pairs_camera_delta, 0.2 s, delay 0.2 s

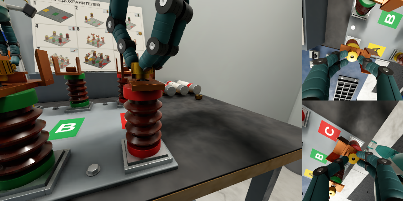R -12 -56 149, -1 95 31, 77 20 -61, 18, tips 0 -18 145, 12 17 146, -12 18 147. L -362 -103 291, 0 96 28, 50 24 -83, 20, tips 0 20 145, 12 -18 146, -12 -18 146. Base. Camera 143, 0 -96 -29

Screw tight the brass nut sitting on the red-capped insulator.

R: position x=+1 y=+0 z=+0 rotation rx=+0.0 ry=+32.4 rz=+10.7 grip=-3 thumb thumb_x=+0 thumb_y=+0 thumb_z=+0 index index_x=+0 index_y=+0 index_z=+0 middle middle_x=+0 middle_y=+0 middle_z=+0 | L: position x=+1 y=+1 z=+1 rotation rx=+0.1 ry=-52.3 rz=-15.9 grip=+7 thumb thumb_x=+0 thumb_y=+1 thumb_z=+0 index index_x=+0 index_y=-1 index_z=+0 middle middle_x=+0 middle_y=-2 middle_z=+0 | base forward=+0 left=+0 turn_left=+0.0
